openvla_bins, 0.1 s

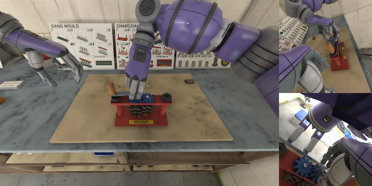R -12 -6 339, -21 70 68, -13 67 -73, 29, tips 15 25 124, 25 68 125, 6 69 125, -10 42 58. L -228 -38 304, 6 81 58, -94 25 -24, 49, tips 15 -15 124, 23 -79 125, 6 -79 125, -10 -41 66. Base. Head 0 45. Camera 406, 0 -71 -71

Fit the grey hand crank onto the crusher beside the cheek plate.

139 124 125 128 143 139 91 128 128 128 128 128 128 129 127 128 128 128 129 128 128 128 128 128 128 131 128 128 128 128 128 128 128 128 128 128 128 128 128 128 128 128 128
